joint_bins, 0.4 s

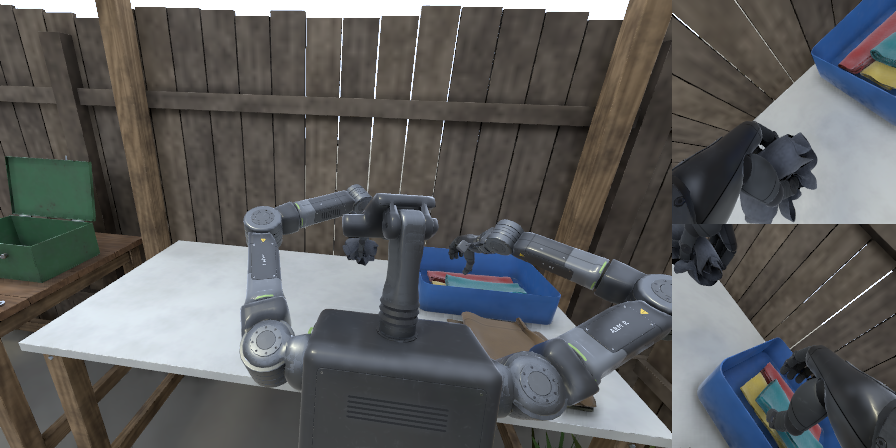R joints 142 62 -111 114 -104 53 -143, 569 -237 192, 31 -1 -95, 89 36 29, 54, tips 15 12 124, 21 81 125, 4 81 126, -12 82 121, -28 84 110. L joints 128 23 -97 78 91 -80 50, 613 79 177, -17 2 -98, -98 9 17, 30, tips 15 -23 124, 21 -67 125, 4 -69 125, -13 -63 121, -27 -65 109. Torso joints 146. Base. Camera -362 58 641, 93 11 -35, 13 -99 4

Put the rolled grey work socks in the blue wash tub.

128 127 128 128 128 128 128 143 128 128 128 128 128 128 128 128 128 128 128 128 128 128 128 128 128 128 128 128 128 128 77 128 128 128 128 128 128 128 128 128 128 128 128 128 128 128 128 128 45 128
